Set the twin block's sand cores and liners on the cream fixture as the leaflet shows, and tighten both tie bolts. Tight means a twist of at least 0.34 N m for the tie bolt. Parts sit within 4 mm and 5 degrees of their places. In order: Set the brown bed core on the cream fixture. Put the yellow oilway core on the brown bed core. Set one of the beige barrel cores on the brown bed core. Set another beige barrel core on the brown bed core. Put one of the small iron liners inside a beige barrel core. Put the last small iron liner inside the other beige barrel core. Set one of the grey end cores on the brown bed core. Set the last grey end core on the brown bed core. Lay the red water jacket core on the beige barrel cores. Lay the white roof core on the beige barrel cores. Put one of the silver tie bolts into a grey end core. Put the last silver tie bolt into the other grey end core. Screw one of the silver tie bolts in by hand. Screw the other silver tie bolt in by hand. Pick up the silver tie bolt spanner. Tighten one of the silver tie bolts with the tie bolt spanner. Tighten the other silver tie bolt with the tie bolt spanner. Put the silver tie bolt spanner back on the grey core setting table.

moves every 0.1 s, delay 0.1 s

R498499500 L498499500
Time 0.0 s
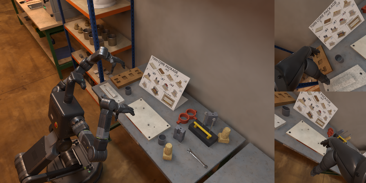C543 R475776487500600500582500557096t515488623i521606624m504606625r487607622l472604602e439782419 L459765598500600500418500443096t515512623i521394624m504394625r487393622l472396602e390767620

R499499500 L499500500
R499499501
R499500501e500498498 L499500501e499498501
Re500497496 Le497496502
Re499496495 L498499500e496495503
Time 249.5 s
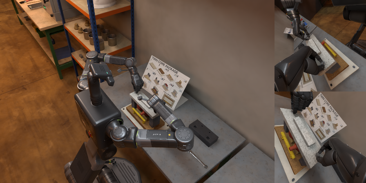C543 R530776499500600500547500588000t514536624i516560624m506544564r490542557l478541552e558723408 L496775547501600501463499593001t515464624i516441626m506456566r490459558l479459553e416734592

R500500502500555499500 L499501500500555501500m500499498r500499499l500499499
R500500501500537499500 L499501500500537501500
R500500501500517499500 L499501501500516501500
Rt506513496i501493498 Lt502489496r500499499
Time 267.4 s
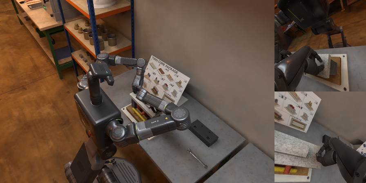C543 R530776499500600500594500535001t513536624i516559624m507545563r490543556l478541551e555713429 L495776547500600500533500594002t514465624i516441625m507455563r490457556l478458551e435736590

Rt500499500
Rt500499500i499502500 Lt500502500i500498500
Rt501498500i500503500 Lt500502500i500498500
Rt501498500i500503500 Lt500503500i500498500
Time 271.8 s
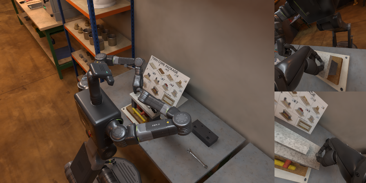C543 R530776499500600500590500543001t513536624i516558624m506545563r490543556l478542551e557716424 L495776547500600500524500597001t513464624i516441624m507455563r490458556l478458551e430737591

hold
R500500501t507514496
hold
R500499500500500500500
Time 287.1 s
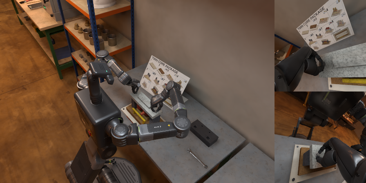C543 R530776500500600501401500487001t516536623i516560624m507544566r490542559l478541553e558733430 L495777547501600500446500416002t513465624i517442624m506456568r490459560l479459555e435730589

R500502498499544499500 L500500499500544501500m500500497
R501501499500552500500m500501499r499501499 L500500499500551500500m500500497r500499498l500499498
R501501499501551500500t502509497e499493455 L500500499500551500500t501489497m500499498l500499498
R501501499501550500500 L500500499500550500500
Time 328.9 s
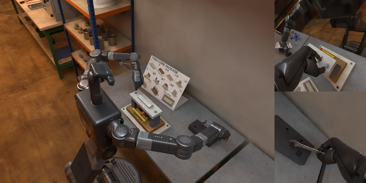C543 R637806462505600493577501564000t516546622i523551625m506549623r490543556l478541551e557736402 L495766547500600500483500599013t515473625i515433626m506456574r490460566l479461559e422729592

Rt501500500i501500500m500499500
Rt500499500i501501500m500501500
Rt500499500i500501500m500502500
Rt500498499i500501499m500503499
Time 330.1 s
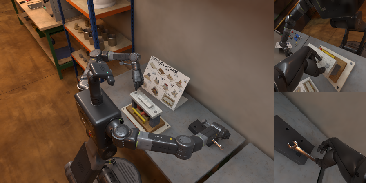C543 R637806462505600493577501564024t515527624i524566625m506566625r490541563l478540557e557736402 L495766547500600500483500599013t515473625i515433626m506456574r490460566l479461559e422729592

hold
Rr500500502
Rr500499501l501500501
Rr500499501
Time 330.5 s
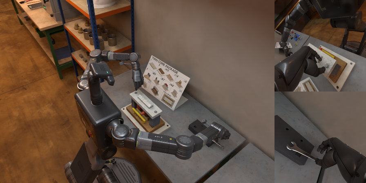C543 R637806462505600493577501564024t515527625i524566625m506566625r490541565l479539559e557736402 L495766547500600500483500599013t515473625i515433626m506456574r490460566l479461559e422729592

Rr500499501
R498501498501498499500
R496503495502496497500
R495505493503496497500
R495506494504496497500
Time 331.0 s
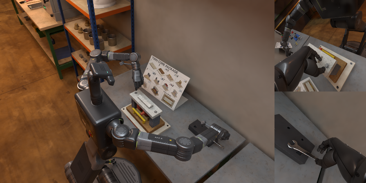C543 R636807461508600495575498566024t515527625i524566625m506566625r490540566l479539560e557737400 L495766547500600500483500599013t515473625i515433626m506456574r490460566l479461559e422729592

R497508496503497498500
R498509498501498498500
R499510500
R499509501
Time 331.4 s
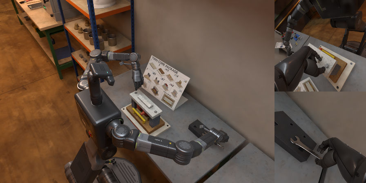C543 R635811460511599498572493569024t515527625i524566625m506566625r490540566l479539560e556740396 L495766547500600500483500599013t515473625i515433626m506456574r490460566l479461559e422729592

R498505500
R498501500
hold
hold
hold
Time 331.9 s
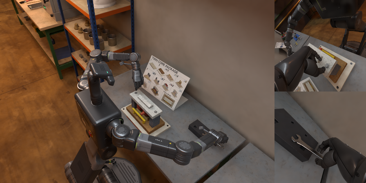C543 R635814460511599498572493569024t515527625i524566625m506566625r490540566l479539560e556741397 L495766547500600500483500599013t515473625i515433626m506456574r490460566l479461559e422729592

Rt500506500i500496500m500495500
hold
Ri500495500m500495500
Rt500505500i500495500m500495500
Rt500505500i500495500m500495500
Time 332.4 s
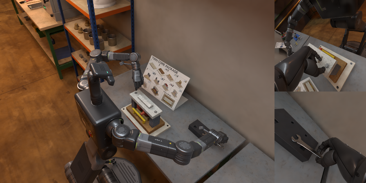C543 R635814460511599498572493569015t515532625i524562625m506562625r490540566l479539560e556741397 L495766547500600500483500599013t515473625i515433626m506456574r490460566l479461559e422729592

Ri500495500m500495500
Rt500502499i500499500m500499499
Rt500507498i499498499m500498498r500500499l500500499
Rt501512496i499496498m500496497r500500497l500500497
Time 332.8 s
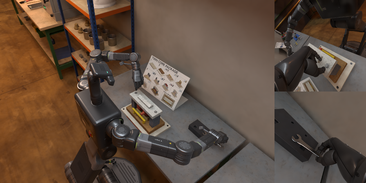C543 R635814460511599498572493569010t515533625i524559626m506558626r490540566l479539560e556741397 L495766547500600500483500599013t515473625i515433626m506456574r490460566l479461559e422729592

hold
Ri499495498m500494498r500500497
Rr500500497l501501498
R499498500l501501498
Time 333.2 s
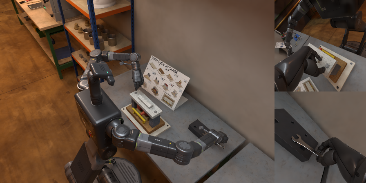C543 R635814460511599498572493569009t516535624i524559625m507559625r490540562l479540556e556741397 L495766547500600500483500599013t515473625i515433626m506456574r490460566l479461559e422729592

Rr500500497l501501498
Rr500500497l500500498
Rt501513496i499494498m499494497l500500498
Rt502519493i498491497m499491496r500501498l500500498
Rt502520493i498490497m499490496r500501498l500501498
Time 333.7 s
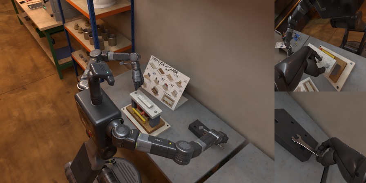C543 R635814460511599498572493569008t515535624i524559625m506558625r490540559l479540553e556741397 L495766547500600500483500599013t515473625i515433626m506456574r490460566l479461559e422729592

hold
Rr499501498
hold
hold
R499491500t501520492r500502499l500501499
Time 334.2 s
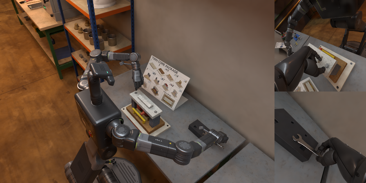C543 R635814460511599498572493569008t516536624i523559625m506558625r490541556l479541552e556741397 L495766547500600500483500599013t515473625i515433626m506456574r490460566l479461559e422729592

R499484500
R499479500
R498481499
R499488499t501510496
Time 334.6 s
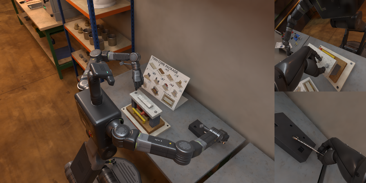C543 R635808460511599498572493569000t515546621i523554624m506552623r490543556l478542551e556739396 L495766547500600500483500599013t515473625i515433626m506456574r490460566l479461559e422729592

R499495500m500496498
Rt500489503i501504501m501499502r500497510l501497509
hold
Rm500498502r500498509
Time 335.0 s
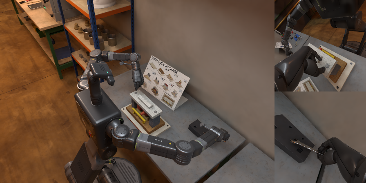C543 R636806460511599498572493569000t516543622i523556625m506552624r490541560l479540555e556738395 L495766547500600500483500599013t515473625i515433626m506456574r490460566l479461559e422729592

R498501500t500504499i500498499m500500499r500500502l500500502
R498507500t501514496i499493498m499497497r500501498l500500498
R498511500t502521493i498491497m499495495r500500497
R498512500t501515494i498492497r500500497l501500497
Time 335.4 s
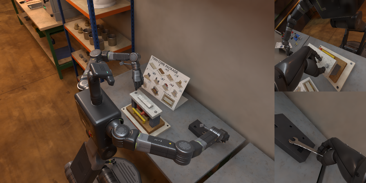C543 R635808460511599498572493569000t516543622i523555624m506551624r490541564l479539558e556739395 L495766547500600500483500599013t515473625i515433626m506456574r490460566l479461559e422729592

R499512500t501512495i499494498r500500497l501501497
R499512500r500500497
R498511500r500500497l500500498e501504504
R498511501t501511495m500495498r500500497l500500498e501503505
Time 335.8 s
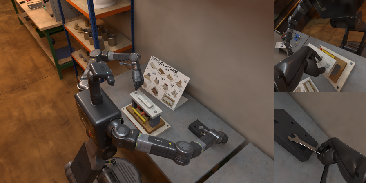C543 R635814460511599498572493569000t516545622i523554624m505550623r490540561l479540555e556741397 L495766547500600500483500599013t515473625i515433626m506456574r490460566l479461559e422729592

R498509501t501506498i499497499m500498499r500500499l500500499
Rt500500501i500501500m500499500r500500501l500500501
R499500499t500499500m500501500
Rt500499500i500502500m500502500
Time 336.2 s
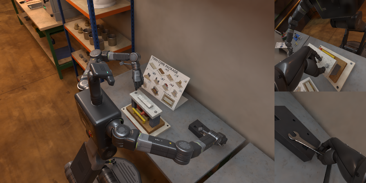C543 R635817460511599498572493569000t516544623i523555624m505551623r490540560l479540554e556743398 L495766547500600500483500599013t515473625i515433626m506456574r490460566l479461559e422730592

Rt500498499i500502500m500503499r500500501
Rt500497500i500503500m500503500
Rt499489501i500509500m500511501r500500502l500500502
Rt499484502i500512501m500514502
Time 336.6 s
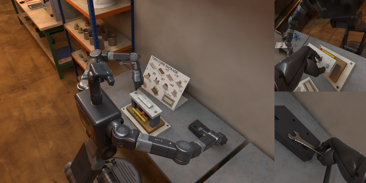C543 R635817460511599498572493569000t516542622i523558624m505554623r490540561l479540555e556743398 L495766547500600500483500599013t515473625i515433626m506456574r490460566l479461559e422730592

Rt499486502m501513502r500500502l500500503
Rt500491501i501505501r500500502
Rt500495500r500500502
Rt500497500r500500502l500500501
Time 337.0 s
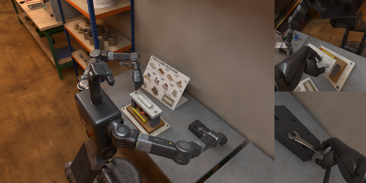C543 R635817460511599498572493569027t515527624i524569625m506568625r490540564l478540558e556743398 L495766547500600500483500599013t515473625i515433626m506456574r490460566l479461559e422730592

Rm500501500r500500502
hold
Rl501499501
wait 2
R499499501500499500500
R499498502500498500500
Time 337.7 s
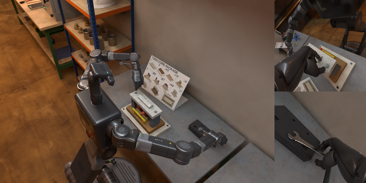C543 R635817460511599498572493569030t515524624i524569626m506569625r490540566l479539560e556743398 L495766547500600500483500599013t515473625i515433626m506456574r490460566l479461559e422730592

R500498502499497501500
R500498502499497501500
R499499502500497500500
R499498502500497500500i500501500
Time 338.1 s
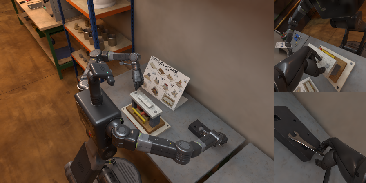C543 R635817460510600498570495572030t515524624i524569626m506569625r490540566l479539560e556744399 L495766547500600500483500599013t515473625i515433626m506456574r490460566l479461559e422730592

R499498502500497500500i500501500
R499498502499497501500
R499495502499497501500i500502500
R499492503
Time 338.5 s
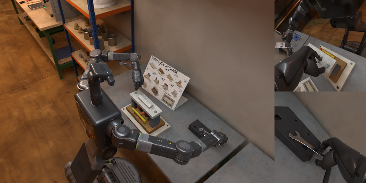C543 R636817461509600498567495574030t515524624i523568625m506569625r490540566l479539560e556745400 L495766547500600500483500599013t515473625i515433626m506456574r490460566l479461559e422730592

R499489502
R498488501
hold
R499496499
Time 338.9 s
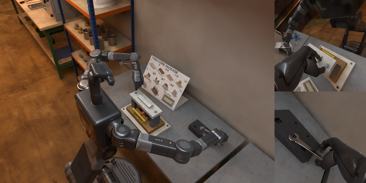C543 R636814462509600498566496575031t515524624i523570625m506569625r490540566l479539560e557743400 L495766547500600500483500599013t515473625i515433626m506456574r490460566l479461559e422730592

hold
Ri500499500
hold
Rt500504500i500495500m500496500
R498499500i500499500m500498500l500500499
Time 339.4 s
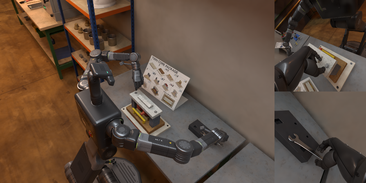C543 R636813461509600498566496575030t515524624i524569625m506569625r490540566l479539560e557743400 L495766547500600500483500599013t515473625i515433626m506456574r490460566l479461559e422730592

Rt500501500i500499500l500501500
Rt501500500i500499500m500499500
Rt500504499i500496499m500497499r500500499l500500499
Rt501500500i500499500m500499500r499500500l500499500
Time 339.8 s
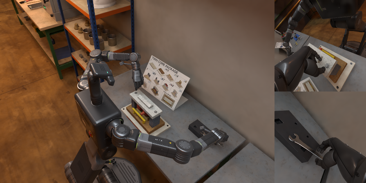C543 R636813461509600498566496575025t515527624i524567625m506567625r490540566l479540560e557743400 L495766547500600500483500599013t515473625i515433626m506456574r490460566l479461559e422730592

Rt500504499i500498499m500498499r500500499l500500499
Rt500499501i500501501m500500501r500500501l500500501
Rt499502501i500497501m500496501
Rt500502501i500497501m500496501
Rt500504500i500494500m500494500
Rt500505500i500493500m500494500
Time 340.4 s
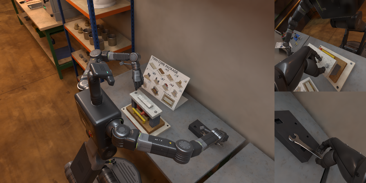C543 R636813461509600498566496575018t515530625i524563626m506563626r490540566l479539560e557743399 L495766547500600500483500599013t515473625i515433626m506456574r490460566l479461559e422730592

Rt500505500i500493500m500494500
Rt500505500i500493500m500494500
Rt500503499i500497499m500498499
Rt501508498i499496498m500497498r500500498l500500498
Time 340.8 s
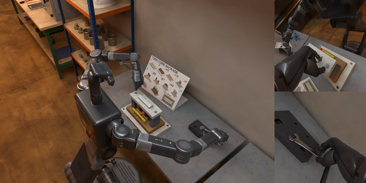C543 R636813461509600498566496575010t515532625i524557627m507557627r490540566l479539560e557743399 L495766547500600500483500599013t515473625i515433626m506456574r490460566l479461559e422730592

Rt501512496i499495497m499496497r500500497l501500497
R499499500
Rt501513496i499493498m499494497r500500497l501501497
Rr500500497
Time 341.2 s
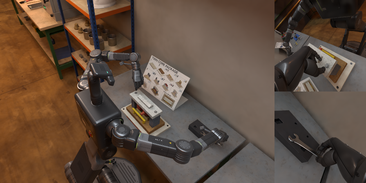C543 R636813461509600498566496575009t515533625i524557626m506557626r490540564l479539557e557743400 L495766547500600500483500599013t515473625i515433626m506456574r490460566l479461559e422730592

Rt501512497l500500498
Rr500500497l500500498
hold
Rt501514495i498492497m500493497r500500497l500501498
Rt502520493i497490496m500491496r500501498l500501498
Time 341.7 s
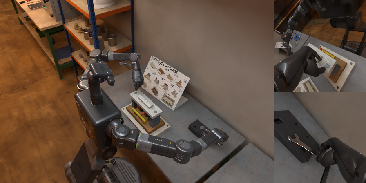C543 R636813462509600498566496575008t515533625i525556626m506557625r491540560l479540554e557743400 L495766547500600500483500599013t515473625i515433626m506456574r490460566l479461559e422730592

Ri497489496m500490496
Rt502520493r499501499l500501498
Rr499501499
hold
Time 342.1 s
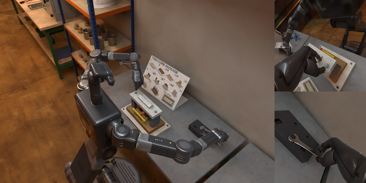C543 R636813462509600498566496575008t515534625i524556626m507556626r490541557l478541551e557743400 L495766547500600500483500599013t515473625i515433626m506456574r490460566l479461559e422730592

hold
R499496500r500501499
R499493500
R499491500
R499491500
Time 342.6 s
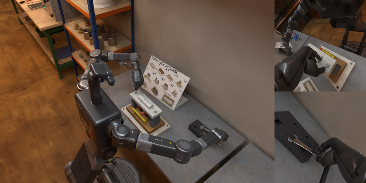C543 R636812462509600498566496575008t515534625i524556626m507556626r490542556l478542551e557743399 L495766547500600500483500599013t515473625i515433626m506456574r490460566l479461559e422730592

R499493500
hold
hold
hold
R499494499t503524491i498488495m499489495r500501499
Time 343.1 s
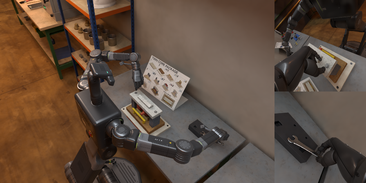C543 R636810462509600498566496575008t515534625i524556626m507556626r490542556l478542551e557742399 L495766547500600500483500599013t515473625i515433626m506456574r490460566l479461559e422730592

R498489499
R499486500t503525490m498489494
R499487500
R499491500
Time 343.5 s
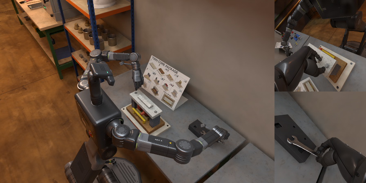C543 R636807461509600498566496575007t515534625i525556626m506556626r490543556l478542551e556740398 L495766547500600500483500599013t515473625i515433626m506456574r490460566l479461559e422730592

R498495500m500489495
hold
hold
hold
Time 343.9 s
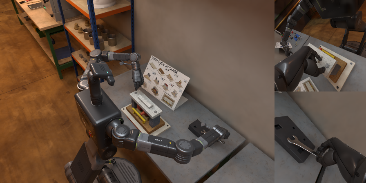C543 R636805461509600498566496575007t515534624i525556626m507556626r490543556l478542551e556740398 L495766547500600500483500599013t515473625i515433626m506456574r490460566l479461559e422730592

R498489500500499500500 L502491499500498500500
R497478501500498500500e499488497 L508483496500495500500
R492466503500496500500 L522484492500491500500
R485461505500493500500 L536491487500487500500
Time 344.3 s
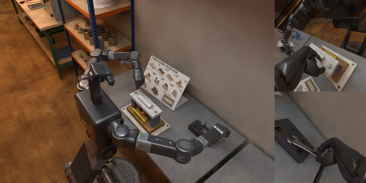C543 R635800462509600498564496577007t515534624i525556626m507556626r490543556l478542551e556737397 L498762546500600500478500598013t515473625i515433626m506456574r490460566l479461559e423728592

R478457508501490501500 L547497484500484500500
R470458512501487501500 L551498482500482499500e537492490
R463462517501485501500 L548498481500483499500e536489488
R459468522501483502500 L539499482500485499500
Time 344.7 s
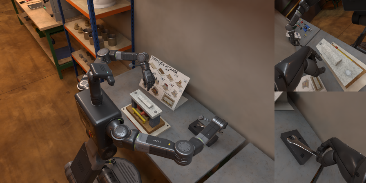C543 R625783466509600500551495586007t515534624i525556626m507556626r490543556l478542551e554731391 L518761539499600500456500590013t515473625i515433626m506456574r490460566l479461559e437725589

R457474526501482502500 L525505487500489499500
R456480529500481502500e500493503 L512512493500493499500
R454485531500481502500t504524491i497487495e502493507 L503510498
R453488532500482502500e503496509 L499504499
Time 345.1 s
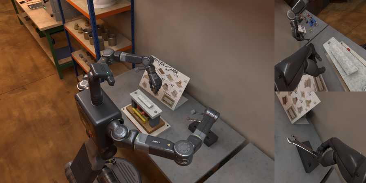C543 R608774476507600502528496596007t515534624i525556626m507556626r490543556l478542551e554728389 L528763534500600499445500583013t515473625i515433626m506456574r490460566l479461559e446724585

R453491530501483502500e503497509
R454491528501483502500
R453492528501484502500
R452492528500485502500
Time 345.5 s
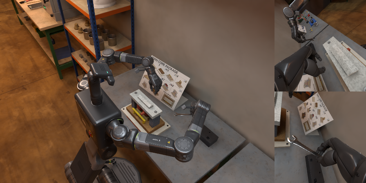C543 R589770489504600505503495600007t516534625i525556626m507556626r490543556l478542551e554726392 L528764534500600499444500583013t515473625i515433626m506456574r490460566l479461559e446724585

R454494529500487502500
R457497530500489502500e505494522 L498499501
R463502527500491502500
R472505521500492502500
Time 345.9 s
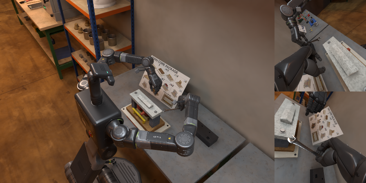C543 R570769501500600505485496599007t516534625i525556626m507556626r490543556l478542551e556725399 L528764534500600499444500583013t515473625i515433626m506456574r490460566l479461559e446724585

R482510514500494502500
R489511508500495501500
R495508503
hold
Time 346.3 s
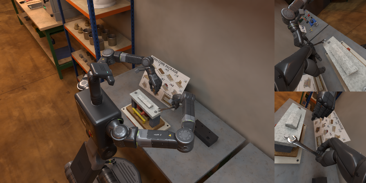C543 R564773506498600504477496597007t516534625i525556626m507556626r490543556l478542551e558726405 L528764534500600499444501583013t515473625i515433626m506456574r490460566l479461559e446724585

hold
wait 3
R499499499 L499499501
hold
hold
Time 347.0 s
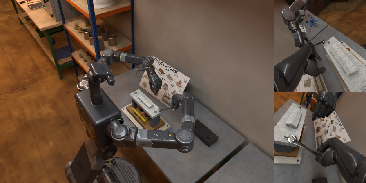C543 R564774506498600504477495597007t516534625i525556626m507556626r490543556l478542551e558727405 L528764534500600499444501583013t515473625i515433626m506456574r490460566l479461559e446724585

R499499500
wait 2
R499505500
R499511500500500501500
R499509500t504525490i496487494
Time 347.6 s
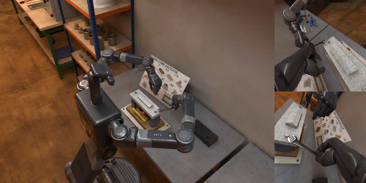C543 R564776506498600504477495597007t516534625i525556626m507556626r490543556l478542551e558727405 L528764535500600499444501583013t515473625i515433626m506456574r490460566l479461559e446724585

hold
hold
hold
R497498499
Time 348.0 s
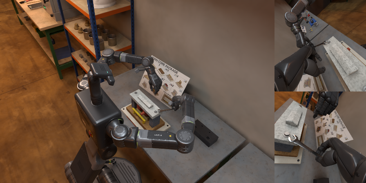C543 R564777506497600504477495597007t516534625i524556626m507556626r490543556l478542551e558729405 L528764535500600499444501583013t515473625i515433626m506456574r490460566l479461559e446724585

R495498499499499499500
R494499499
R493499500
R493499500
